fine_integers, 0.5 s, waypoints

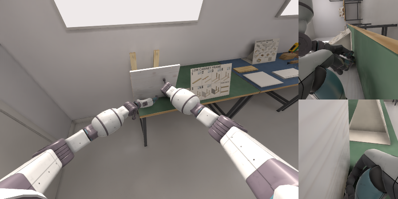R 884 -147 806, 42 32 -85, 22 -94 -25, 0, tips 24 49 134, 28 67 137, 8 55 85. L 798 33 847, 89 -5 -46, -6 98 -21, 119, tips 21 14 152, 33 -130 154, 9 -130 155. Base. Head 2 46. Camera 126 3 1537, 69 3 -72, 4 -100 0
88416,-14651,80613,-27513,-2259,-6664,0,2446,4915,13360,2753,6722,13682,847,5490,8539,79770,3269,84664,-1895,20407,-1828,11900,2125,1369,15185,3330,-12960,15375,890,-13013,15502,0,0,0,365,8016

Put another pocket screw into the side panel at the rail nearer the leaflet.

88404,-14677,80687,-27513,-2258,-6670,568,2459,3937,13364,2652,7635,13542,847,5435,9138,79787,3266,84715,-1895,20404,-1829,11900,2140,1333,15230,3343,-12934,15389,889,-13027,15501,4,9,0,369,8016
